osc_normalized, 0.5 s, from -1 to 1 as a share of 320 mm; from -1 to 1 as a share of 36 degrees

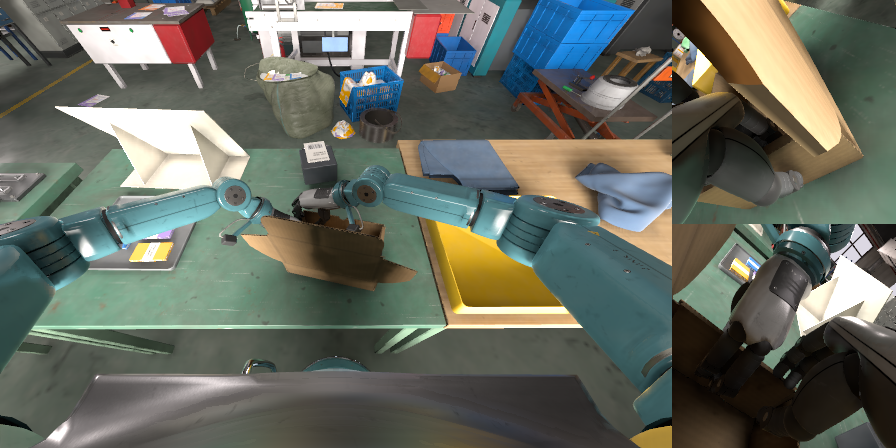R 495 73 888, 8 24 -97, 30 92 25, 33, tips 15 24 124, 21 72 125, 4 70 125. L 440 116 839, 0 0 -100, 0 100 0, 7, tips 13 -37 123, 21 -57 124, 4 -60 123. Base. Head 0 54. Camera 130 0 1378, 58 0 -81, 0 -100 0

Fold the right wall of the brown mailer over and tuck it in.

[0.000, 0.001, -0.001, 0.000, 0.000, 0.000, 0.37, 0.000, 0.000, 0.000, -0.002, -0.009, 0.000, 0.000, 0.000, 0.000, 0.000, 0.000, 0.000, 0.000, 0.000, 0.000, 0.53, -0.001, 0.032, 0.005, 0.000, -0.027, 0.004, 0.000, -0.028, 0.008, 0.000, 0.000, 0.000, 0.000, 0.000]
